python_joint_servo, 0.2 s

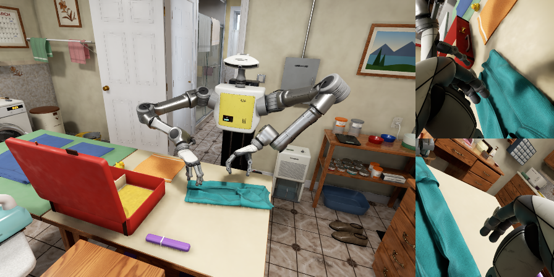R joints 60 58 -73 119 40 -36 38, 636 -79 908, 21 16 -96, 58 78 25, 69, tips 12 8 134, 25 93 135, 7 93 135, -11 43 71. L joints 110 63 -140 129 -25 -19 92, 520 112 929, 41 2 -91, -17 98 -5, 69, tips 12 -8 134, 25 -93 136, 7 -94 135, -11 -94 131. Torso joints 682. Base. Camera 1439 224 1497, -88 -27 -40, -31 95 4
right.servo_j([1.046, 1.009, -1.277, 2.070, 0.696, -0.636, 0.665])
right.gripper.move(0.069)
right.move_thumb(0.012, 0.008, 0.134)
right.move_index(0.025, 0.093, 0.135)
right.move_middle(0.007, 0.093, 0.135)
right.move_ring(-0.011, 0.043, 0.071)
left.servo_j([1.921, 1.092, -2.437, 2.251, -0.430, -0.327, 1.600])
left.gripper.move(0.069)
left.move_thumb(0.012, -0.008, 0.134)
left.move_index(0.025, -0.093, 0.136)
left.move_middle(0.007, -0.094, 0.135)
left.move_ring(-0.011, -0.094, 0.131)
torso.move(0.682)
base.move(0.000, 0.000, 0.000)

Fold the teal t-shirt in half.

right.servo_j([1.204, 1.048, -1.422, 2.013, 1.011, -0.470, 0.371])
right.gripper.move(0.068)
right.move_thumb(0.011, 0.009, 0.134)
right.move_middle(0.007, 0.094, 0.135)
left.servo_j([1.924, 1.058, -2.425, 2.245, -0.410, -0.338, 1.617])
left.move_thumb(0.012, -0.009, 0.134)
left.move_middle(0.007, -0.093, 0.135)
